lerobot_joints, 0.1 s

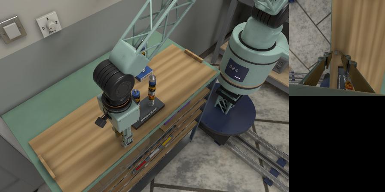R joints 4 48 81 0 51 1, 933 -66 74, 0 0 -100, -9 -100 0, 42. Torso joints 86. Camera 1145 269 858, -42 -43 -80, -72 69 0
{"j1.pos": 4.2, "j2.pos": 47.5, "j3.pos": 81.0, "j4.pos": 0.0, "j5.pos": 51.3, "j6.pos": 1.2, "grip.pos": 24, "t1.pos": 85.7}

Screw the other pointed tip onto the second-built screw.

{"j1.pos": 4.2, "j2.pos": 48.5, "j3.pos": 81.7, "j4.pos": 0.0, "j5.pos": 49.7, "j6.pos": -3.8, "grip.pos": 24, "t1.pos": 85.6}
